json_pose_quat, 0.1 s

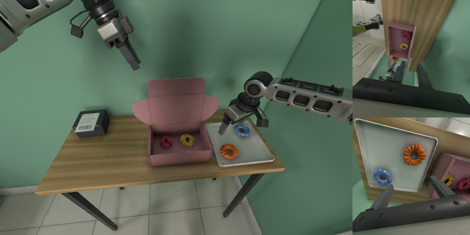R 487 -286 111, 16 6 -99, -38 92 -1, 95. L 581 49 349, -1 -38 -93, 100 -4 0, 30. Base. Camera 122 -12 528, 73 -11 -68, -14 -99 0
{"right": {"position": [0.487, -0.286, 0.111], "rotation": [0.084, -0.195, 0.977, 0.014], "gripper": 0.095}, "left": {"position": [0.581, 0.049, 0.349], "rotation": [0.135, 0.709, 0.679, -0.137], "gripper": 0.030}, "base": [0.000, 0.000, 0.000]}

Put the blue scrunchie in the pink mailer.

{"right": {"position": [0.503, -0.340, 0.102], "rotation": [0.077, -0.272, 0.959, 0.018]}, "left": {"position": [0.581, 0.049, 0.348]}}
